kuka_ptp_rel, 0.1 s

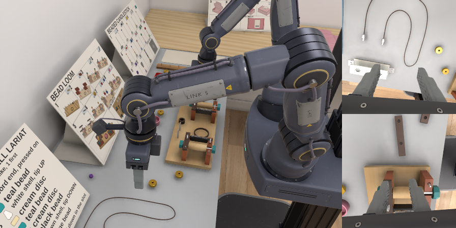R joints -36 24 -33 124 -12 37 101, 358 -180 110, 1 0 -100, -100 -7 -1, 31. L joints 19 20 4 83 -21 73 -4, 462 398 231, 0 -1 -100, 11 -99 1, 59. Torso joints 511. Base. Camera 324 891 813, 11 -78 -62, -98 -18 4

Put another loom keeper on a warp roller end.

R: PTP_REL {A1 4.56, A2 2.31, A3 0.58, A4 0.48, A5 0.78, A6 -3.82, A7 -4.03}
L: PTP_REL {A1 0.01, A2 0.06, A3 0.00, A4 -0.05, A5 0.00, A6 0.00, A7 -0.01}
